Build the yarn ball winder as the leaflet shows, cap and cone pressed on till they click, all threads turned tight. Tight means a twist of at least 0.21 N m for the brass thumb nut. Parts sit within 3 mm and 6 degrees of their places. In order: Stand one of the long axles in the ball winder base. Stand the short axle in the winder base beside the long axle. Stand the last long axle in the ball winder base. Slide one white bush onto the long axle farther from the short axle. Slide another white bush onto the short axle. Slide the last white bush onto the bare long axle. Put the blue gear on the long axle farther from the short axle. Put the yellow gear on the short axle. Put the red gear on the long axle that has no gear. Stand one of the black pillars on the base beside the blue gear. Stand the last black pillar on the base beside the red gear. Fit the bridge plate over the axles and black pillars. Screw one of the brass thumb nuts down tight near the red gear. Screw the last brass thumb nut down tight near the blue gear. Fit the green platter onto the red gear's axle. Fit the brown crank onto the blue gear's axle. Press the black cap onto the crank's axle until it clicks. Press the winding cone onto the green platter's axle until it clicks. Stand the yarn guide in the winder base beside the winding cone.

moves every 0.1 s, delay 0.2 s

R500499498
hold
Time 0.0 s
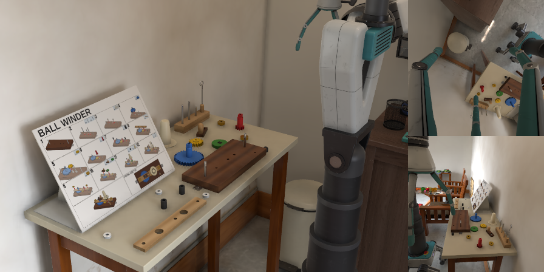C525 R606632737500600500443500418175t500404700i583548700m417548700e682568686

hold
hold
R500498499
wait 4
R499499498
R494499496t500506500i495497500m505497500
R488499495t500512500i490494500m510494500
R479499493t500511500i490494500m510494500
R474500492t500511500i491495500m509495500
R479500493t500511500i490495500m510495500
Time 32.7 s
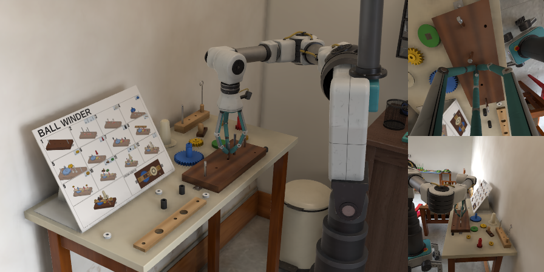C525 R518693656501600500518500402004t500493699i508504699m493505700e584626715

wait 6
R501499498
R501500498
R501502498
R501503499
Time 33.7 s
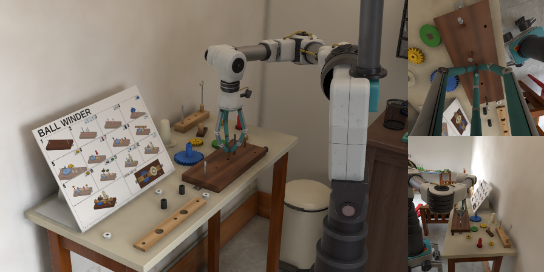C525 R518693656501600500518500402004t500493699i508504699m493505700e583625715

R501504499
R500504499
R500504499
R500504498
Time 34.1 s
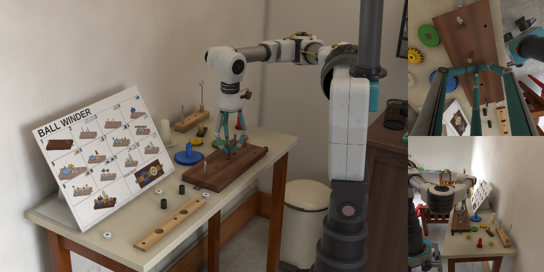C525 R518694656501600500518500402004t500493699i508504699m493505700e583626715

hold
hold
R501502499
Ri492496497m508495497
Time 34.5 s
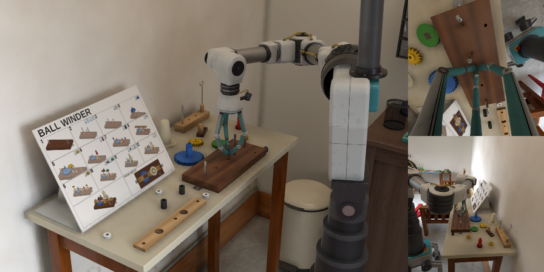C525 R518695656500600500518500402003t500493699i508504699m493504700e583626715

hold
hold
R501498499
R501494499
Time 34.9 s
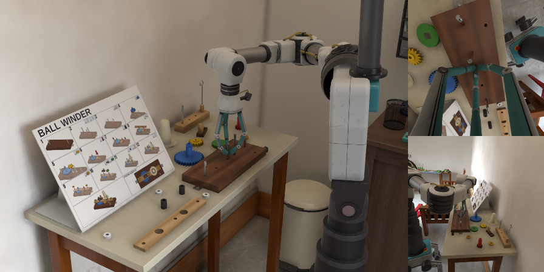C525 R518695656500600500518500402003t500493699i507504699m492504700e583626715

R501492499
R501491499
hold
hold
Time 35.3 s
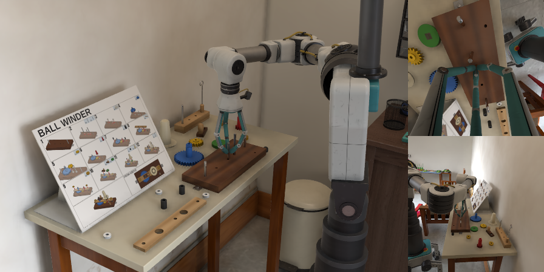C525 R518693656501600500518500402004t500493699i508504699m492504700e583626715

hold
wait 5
R499499499
R498500499
R498501499
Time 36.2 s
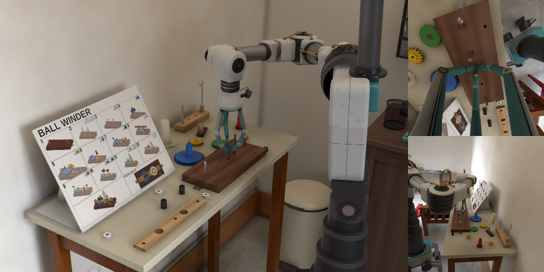C525 R518693656501600500518500402004t500493699i508504699m492504700e583626715

R499503499
R500504499
R501504499
R501504498i493496498m508496497
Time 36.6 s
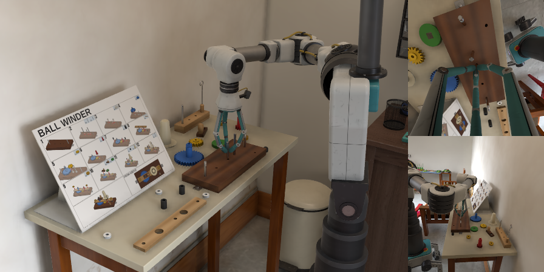C525 R517694657501600500518500402004t500493699i508504699m492504700e583626715

R501504498
hold
hold
hold
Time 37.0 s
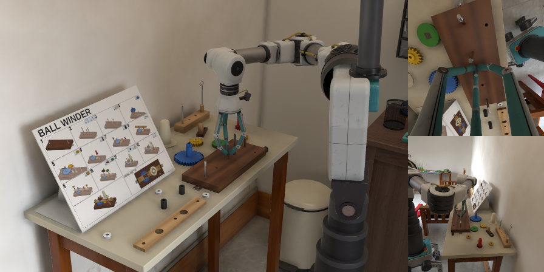C525 R517695656501600500518500402004t500493699i508504700m493504700e583627715

hold
R501503499
R501507499
R502509499
R502507499
R502504499
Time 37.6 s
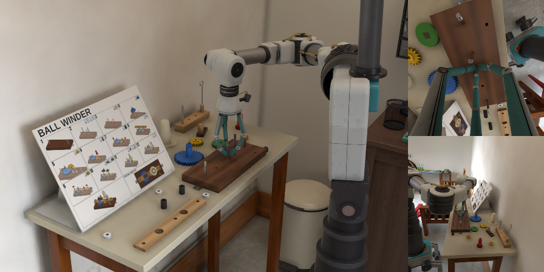C525 R517697656501600500518500402004t500493699i508504700m493504700e583627715

hold
hold
hold
Rt500504499i494497498m506497498
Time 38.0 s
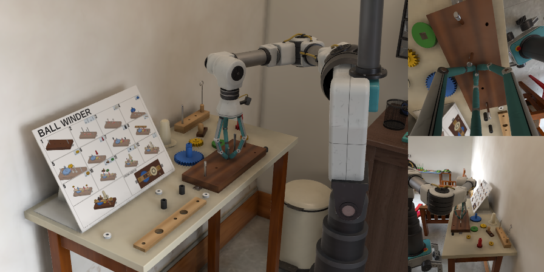C525 R518699656501600500518500402004t500493699i508504700m493504700e584627715

Rt500501499i498499499m502499499
Rt500499500i501500500m499500500
Rt500499500i501501500m499501500
Rt500498500i502501500m499501500
Rt500497500i502501500m498501500
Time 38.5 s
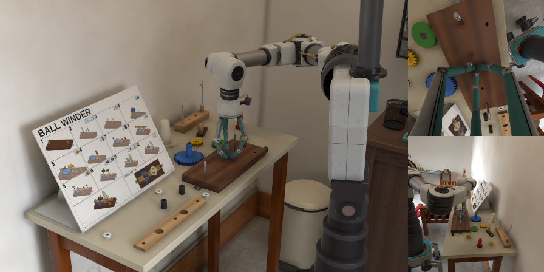C525 R518699656501600500518500402007t500491699i509505700m491505700e584627715

Rt500494500i505503500m496502500
Ri503502500
hold
hold
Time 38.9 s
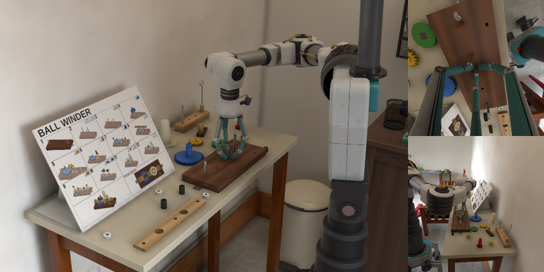C525 R518699657501600500518500402017t500486699i513507700m488507700e584627715

hold
hold
hold
hold
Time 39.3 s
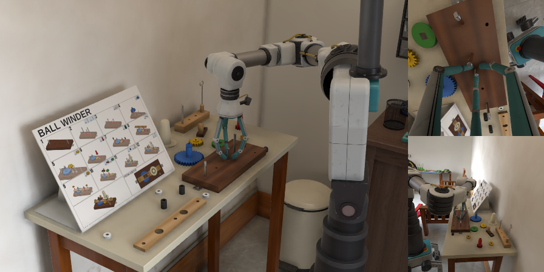C525 R518699656501600500518500402017t500485699i513507700m487507700e584627715

R500497499
R500488499
R500477499t500498500i502501499m498501499
R499464501
R498455505i501501500e501484502
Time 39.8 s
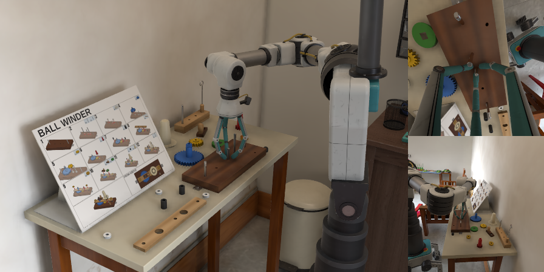C525 R518697657501600500518500402018t500485699i513508700m487507700e584627715

R491449516e502481503
R483449529500501500500
R473459546500502500500
R466473560
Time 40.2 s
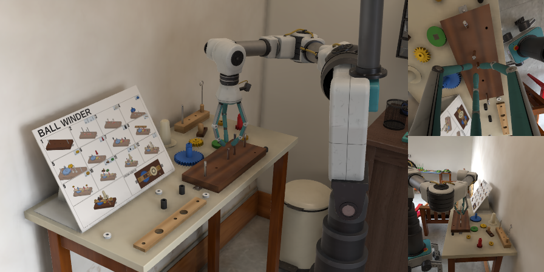C525 R516683660500600500518500402021t500483699i515509700m485508699e583621716

R461486569500503500500
R459495573501503500500
R458499574501503500500
R458500574501503501500
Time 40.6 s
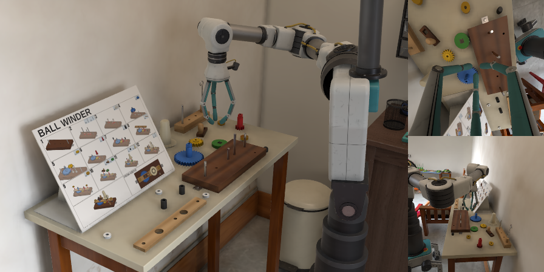C525 R504674679501600499516499401021t500483699i515509700m485508699e583619716

R460500572501503501500
R462501568502503501500
R467502560
R471503551502502501500
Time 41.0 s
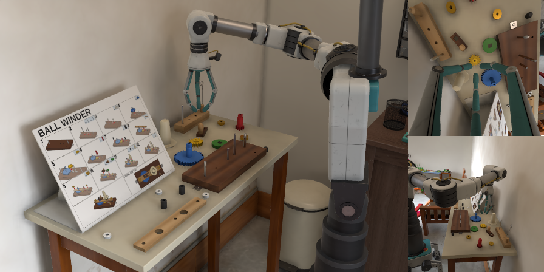C525 R490675704501600498512498401021t500483699i515509700m485508699e575620714

R476503541
R481505532
R487506522
R492506513
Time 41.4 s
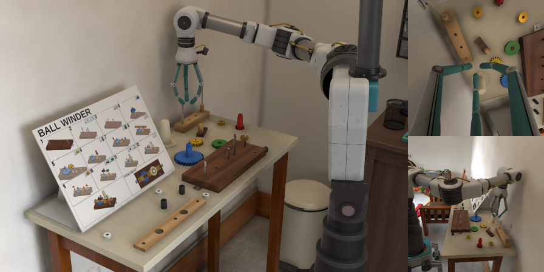C525 R481676721501600499510499401021t500483699i515509700m485508699e567619712

R497504506
hold
hold
hold
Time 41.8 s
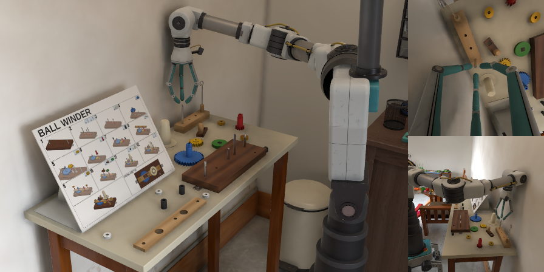C525 R478678726500600500510500401021t500483699i515509700m485508699e565620711

hold
hold
hold
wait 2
R501503499
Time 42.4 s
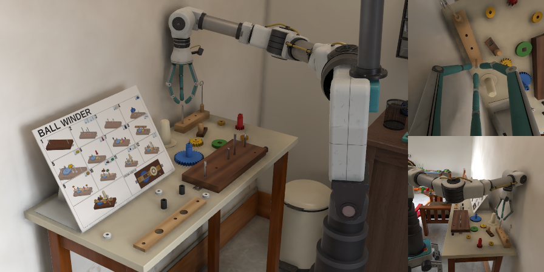C525 R478678726500600500510500401021t500483699i515509700m485508699e565620711

R501507500
R501513500
R501518499
R500525499
R500530499
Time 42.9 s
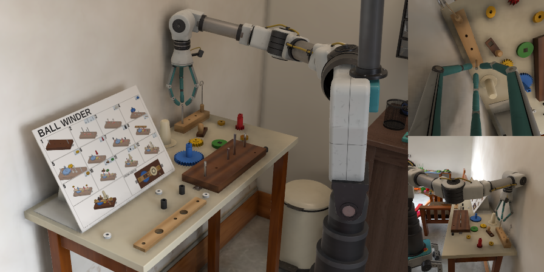C525 R478682726500600500510500401021t500483699i515509700m485508699e565621711

R500531499
R500531499
R500527499
R500523499t500503500i497498500m502499500
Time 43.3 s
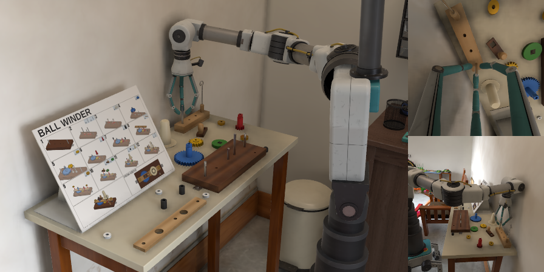C525 R478691726500600500510500401021t500483699i515509700m485508699e566625711

R500516499t500505500i496497500m503498500
R500511499t500505500i495497500m503498500
R500506499t500505500i495498500m503498500
Rt500505500i495498500m503498500
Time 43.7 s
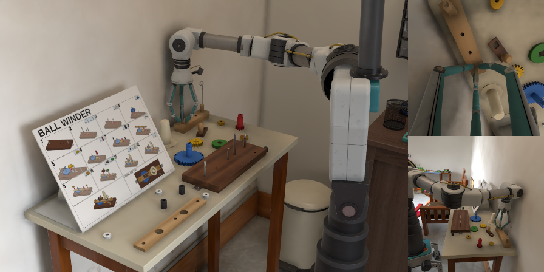C525 R478698726500600500510500401013t500488699i511506700m488507699e566627710

Rt500505500i495497500m503498500
Rt500505500i495497500m504498500
Rt500502499i497498498m502499499
Rt500505497i492495496m507496497
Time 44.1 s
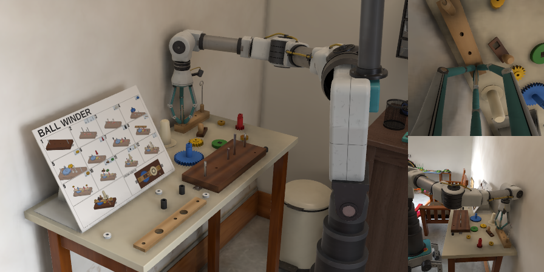C525 R478699726500600500510500401005t500493700i507504700m490505700e566627710

hold
Ri493496497
R500494499t500504499
R500485499
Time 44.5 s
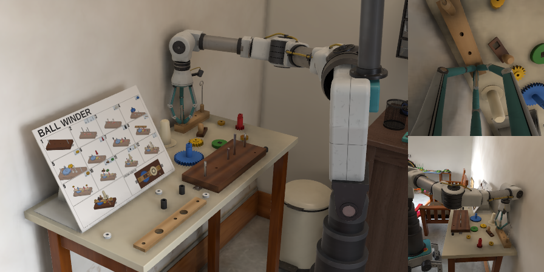C525 R478699726500600500510500401004t500493699i506504699m490505699e566627710

R500471499t500503499i494497498m506497498
R498456499t500503499i495498498m505498498
R502453489
R502501499i494498498m506497498
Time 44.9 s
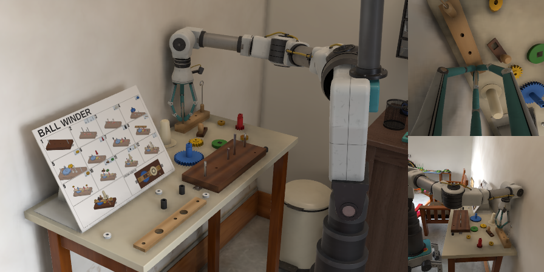C525 R478694726500600500510500401004t500493699i506504699m490505699e566626711

hold
R501500499
hold
hold
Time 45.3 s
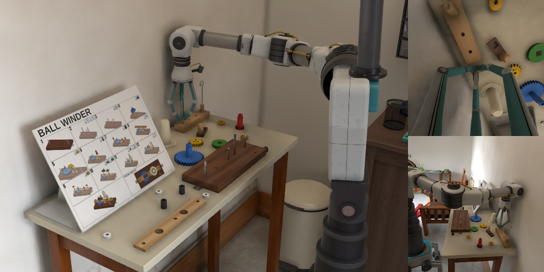C525 R478695726500600500510500401004t500493699i506504699m490505699e566626711

R501495499m505497498
R502491498501500501500
R502487498501500502500
R503485496502500502500
R504485491
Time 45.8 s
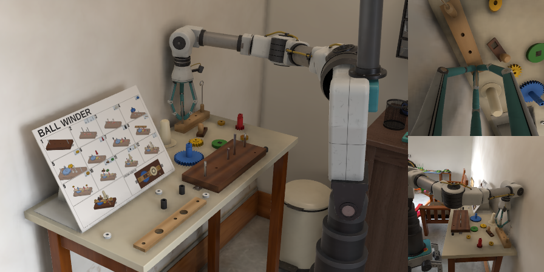C525 R478694726500600500510501401004t500493699i506504699m490505699e567625711

R506486483
R510489471
R514491460
R518495450499500500500
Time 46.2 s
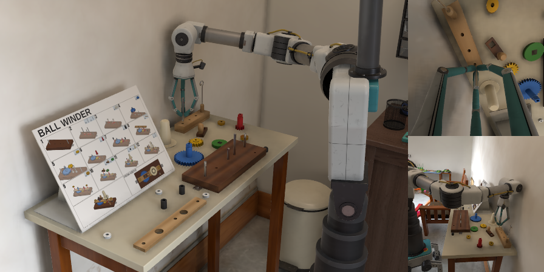C525 R479690723498600502510502401004t500493699i506504699m490505699e570624712

R520497441
R523499433499500499500
R525499426
R527500422
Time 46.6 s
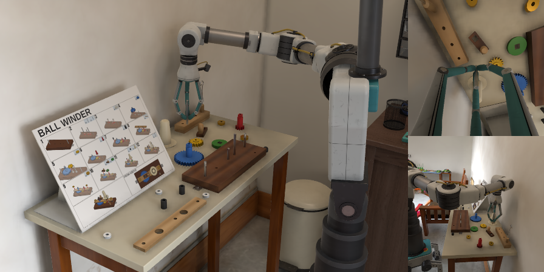C525 R485689707498600502510502401004t500493699i506504699m490505699e576625714

R528500421498500498500
R528500421i493498498m506496498
R528500422t500504499m507496497
R526500425i493497497
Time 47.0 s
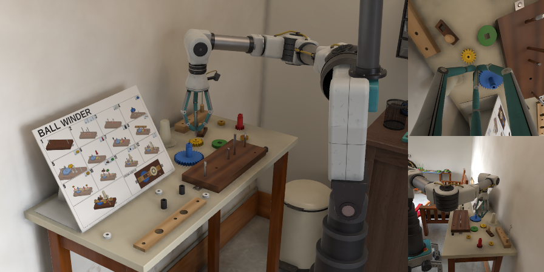C525 R493689682499600501510502401004t500493699i506504699m490505699e576626714

R524500431e483506494
R522501439499500499500
R519502447t500502499i495498498m505498498
R515503457
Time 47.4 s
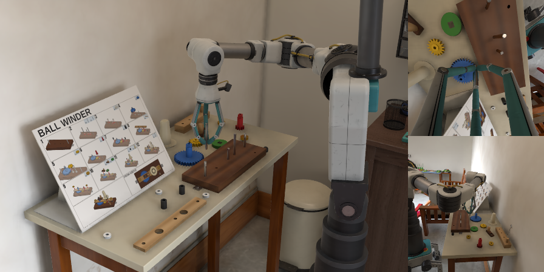C525 R502689658499600501510501401004t500493699i506504699m490505699e570629711

R512505466m506497498
R508506476
R506506485
R503504492
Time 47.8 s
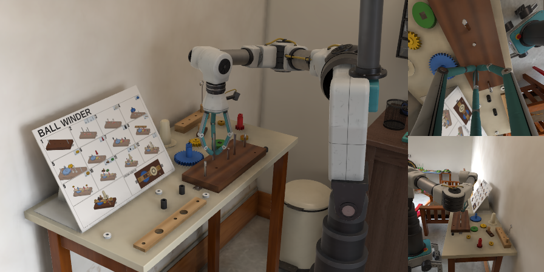C525 R507691644500600500510500400004t500493699i506504699m490505699e565632709

hold
hold
hold
hold
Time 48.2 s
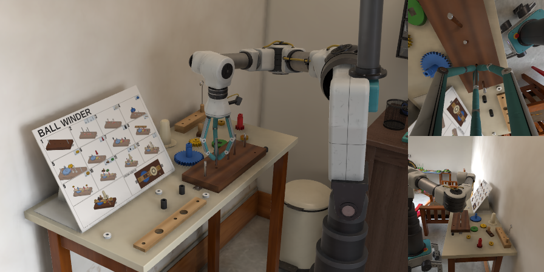C525 R508692642500600500510500401004t500493699i506504699m490505699e564633709

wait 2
R502499498
R503500497
R503502497
R502503498
R501504498
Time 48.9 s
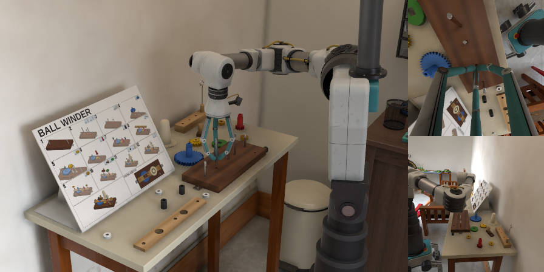C525 R508693641500600500510500400004t500493699i506504699m490505699e564633709

R501505499
R501505499
R501504499
hold
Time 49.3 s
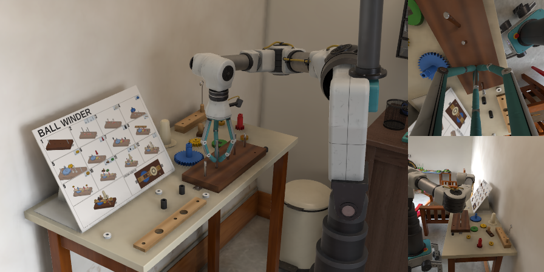C525 R508695641500600500510500400004t500493699i506504699m490505699e564634709

R501502499
Rt500504499m507497498
hold
hold
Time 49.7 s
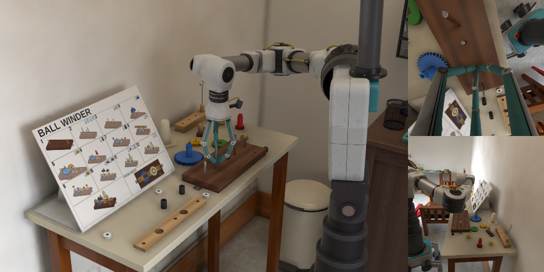C525 R508695641500600500510500400004t500493699i506504699m490505699e565634709

R501497498
R501494498
R501492498
R501491499t500503499i496499499
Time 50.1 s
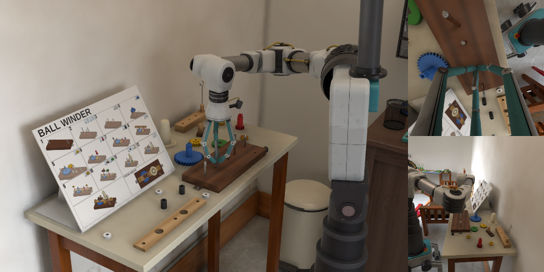C525 R508695641500600500510500400004t500493699i506504699m490505699e564634708

R501493499
hold
hold
hold
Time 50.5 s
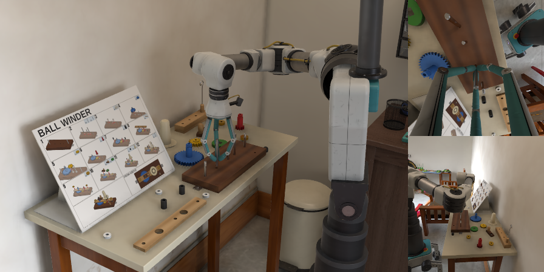C525 R508693641500600500510500400004t500493699i506504699m490505699e564633709

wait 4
R500499499
R500500499
R500502499
R500503499
R500504499
R500504499
R501504499
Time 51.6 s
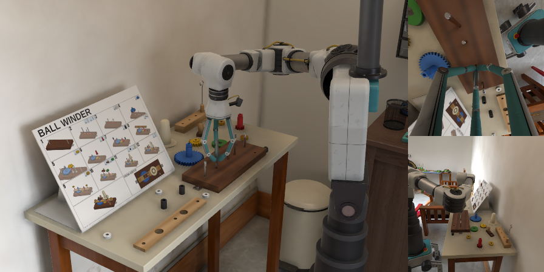C525 R508694641500600500510500401004t500493699i506504699m490505699e564633708

R501503499
R501502499
hold
hold
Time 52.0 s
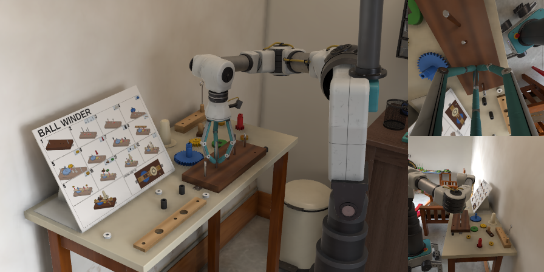C525 R508695641500600500510500401004t500493699i506504699m490505699e565634708

hold
R500503498
R500507498
R500509498
R500508499
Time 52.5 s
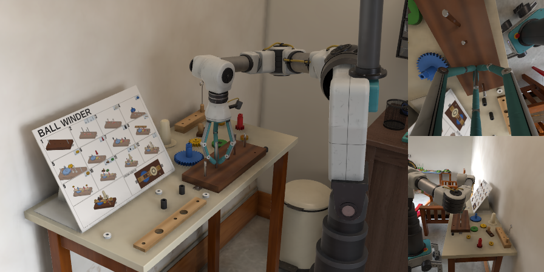C525 R508696641500600500510500400004t500493699i506504699m490505699e565634708

hold
hold
hold
hold
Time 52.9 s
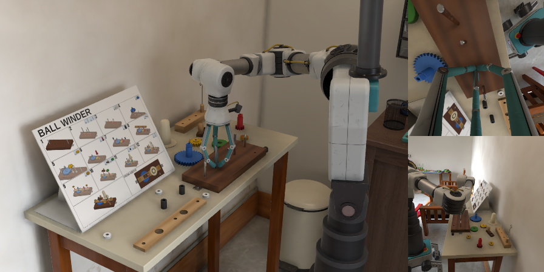C525 R508699641500600500510500401004t500493699i506504699m490505699e565635708

Rt500501500i498500500m503498499
Rt500501500i500500501m500500501
Rt500499500i501500500m499500500
Rt500498499i501501499m499501499
Rt500497499i502501499m498501499
